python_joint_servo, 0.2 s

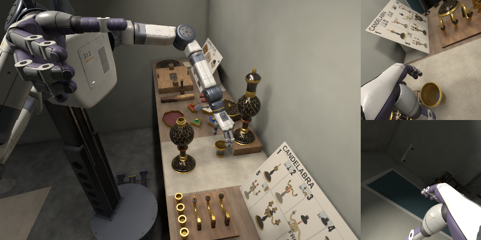R joints 66 69 -16 128 20 -99 135, 492 -451 802, 100 -1 2, -1 -100 0, 96, tips 15 -12 123, 21 106 124, 4 106 125, -13 107 122, -28 104 102. L joints 78 35 -122 78 80 -13 11, 597 162 116, 0 0 -100, -73 68 0, 90, tips 15 6 124, 24 -99 126, 7 -99 125, -10 -40 66, -21 -39 60. Torso joints 885. Base. Camera 665 -672 884, -25 75 -62, 96 28 -5
right.servo_j([1.153, 1.203, -0.274, 2.234, 0.357, -1.729, 2.363])
right.gripper.move(0.096)
right.move_thumb(0.015, -0.012, 0.123)
right.move_index(0.021, 0.106, 0.124)
right.move_middle(0.004, 0.106, 0.125)
right.move_ring(-0.013, 0.107, 0.122)
right.move_little(-0.028, 0.104, 0.102)
left.servo_j([1.369, 0.617, -2.135, 1.365, 1.389, -0.233, 0.186])
left.gripper.move(0.090)
left.move_thumb(0.015, 0.006, 0.124)
left.move_index(0.024, -0.099, 0.126)
left.move_middle(0.007, -0.099, 0.125)
left.move_ring(-0.010, -0.040, 0.066)
left.move_little(-0.021, -0.039, 0.060)
torso.move(0.885)
base.move(0.000, 0.000, 0.000)

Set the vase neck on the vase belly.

right.servo_j([1.154, 1.203, -0.274, 2.234, 0.356, -1.730, 2.363])
left.servo_j([1.369, 0.617, -2.135, 1.365, 1.389, -0.234, 0.185])
left.move_thumb(0.015, 0.006, 0.125)
left.move_index(0.023, -0.098, 0.125)
left.move_middle(0.007, -0.100, 0.125)
left.move_little(-0.021, -0.039, 0.059)
